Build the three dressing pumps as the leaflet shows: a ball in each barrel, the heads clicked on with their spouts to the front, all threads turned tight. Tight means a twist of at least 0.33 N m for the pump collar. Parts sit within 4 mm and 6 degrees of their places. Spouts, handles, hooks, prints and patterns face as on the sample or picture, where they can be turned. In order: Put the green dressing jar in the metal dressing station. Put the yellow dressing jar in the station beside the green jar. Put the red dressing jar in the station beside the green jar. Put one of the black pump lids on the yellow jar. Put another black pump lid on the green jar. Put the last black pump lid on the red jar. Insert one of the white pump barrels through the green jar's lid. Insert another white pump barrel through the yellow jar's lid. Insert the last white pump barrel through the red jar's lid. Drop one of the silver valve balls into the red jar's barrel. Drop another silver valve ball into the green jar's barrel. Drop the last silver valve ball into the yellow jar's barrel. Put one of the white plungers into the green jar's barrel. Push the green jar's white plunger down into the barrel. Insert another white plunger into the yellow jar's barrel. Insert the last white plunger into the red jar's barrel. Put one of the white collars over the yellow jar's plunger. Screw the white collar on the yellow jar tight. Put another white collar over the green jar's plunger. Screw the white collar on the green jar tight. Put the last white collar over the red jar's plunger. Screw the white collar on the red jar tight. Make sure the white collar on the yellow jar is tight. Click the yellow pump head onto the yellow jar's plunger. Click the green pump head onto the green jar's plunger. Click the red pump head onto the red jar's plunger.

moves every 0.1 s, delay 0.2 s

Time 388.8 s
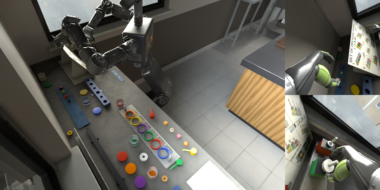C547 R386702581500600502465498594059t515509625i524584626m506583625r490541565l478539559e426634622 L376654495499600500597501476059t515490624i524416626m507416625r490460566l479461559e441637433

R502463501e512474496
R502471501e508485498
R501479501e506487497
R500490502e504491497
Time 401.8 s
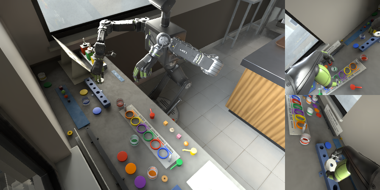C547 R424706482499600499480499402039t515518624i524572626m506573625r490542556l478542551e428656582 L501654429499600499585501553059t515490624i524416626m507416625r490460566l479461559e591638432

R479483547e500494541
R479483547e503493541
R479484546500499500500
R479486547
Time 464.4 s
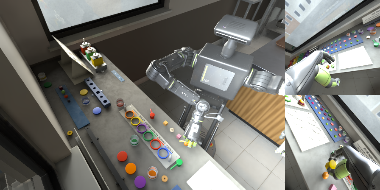C547 R566716365501600500457500410020t515528624i525562625m506565625r490541558l479541552e518642426 L635654330500600499554501584059t515490624i524416626m507416625r490460566l479461559e716637371

R456489528500515500500t504537483i496482493m499480490r500501499e477493532
R456489528500515501500t504538482i497481492m499479490r500502499e478494534
R455489528501515501500e480495536
R455489528501515500500e482495538
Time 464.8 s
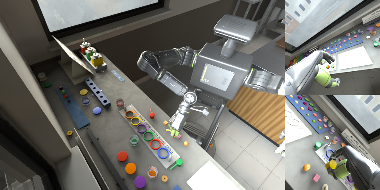C547 R547711377501600499438500422020t515529624i523562625m506565625r490542556l478542551e506638441 L635654330500600499554501584059t515490624i524416626m507416625r490460566l479461559e716637371

R456488527500514500500
R456489527500514501500t503531487i495485494m499481491r500501499
R456489528500515500500t502526491i496488496m499484493
R455489528500515500500t503527490e491500539
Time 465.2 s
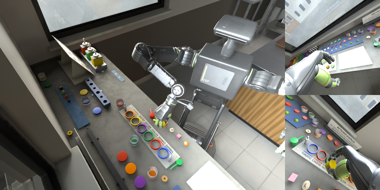C547 R527707389500600499422500437020t515529624i526561625m507566625r490543556l478542551e498636458 L635654330500600499554501584059t515490624i524416626m507416625r490460566l479461559e716637371

R455489528501515501500
R456489527501515501500t503529489i497486495m498483493
R456489527500515500500m498483492
R456489527500514500500t502527490m499484493
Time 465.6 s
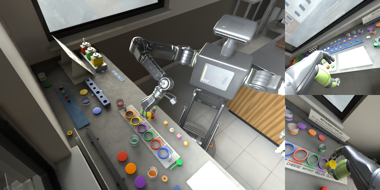C547 R507702401500600499410500457021t516528624i524562625m507566625r490544555l478542551e494637476 L635654330500600499554501584059t515490624i524416626m507416625r490460566l479461559e716637371

R456488527500514501500i498486495e500505531
R456488527500515501500e501505528
R456488527500515501500e502506523
R456489527500515501500e502507521
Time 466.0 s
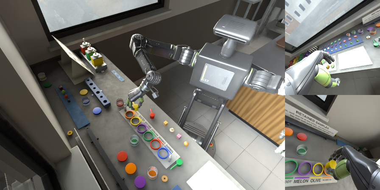C547 R488698412500600499403500478021t515528624i524562625m506565625r490544555l478542551e493640491 L635654330500600499554501584059t515490624i524416626m507416625r490460566l479461559e716637371

R456489527500515501500t503531488i497485494m500482492e502506518
R456489527500515500500t502527490i498487495m500484493
R456488527500515501500
R457489527500515501500t502529489i498486495m499483492
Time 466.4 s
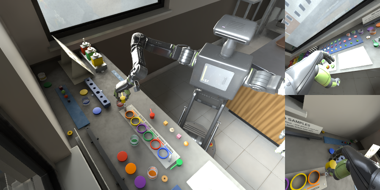C547 R468693424500600499400500501021t515528624i524562625m507565625r490544555l478542551e494643501 L635654330500600499554501584059t515490624i524416626m507416625r490460566l479461559e716637371

R457488526500514501500t503533487i497484494m498481491
R457488527500514501500t503532487i497485494
R456488527500515501500t503529489i497486495m499483492e500495497 L501499501
R456489527500515501500t503532487i497484494m501481491
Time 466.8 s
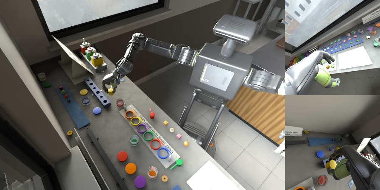C547 R448689436499600499403500523020t515528624i524561625m505565625r490544555l478542551e494646505 L635654330500600499554501584059t515490624i524416626m507416625r490460566l479461559e716637371

R457488526500515501500t504536484i497482493m500479490
R457488526501515501500t504538482
R457488526501514501500
R460488525500513501500m501478489e497490475
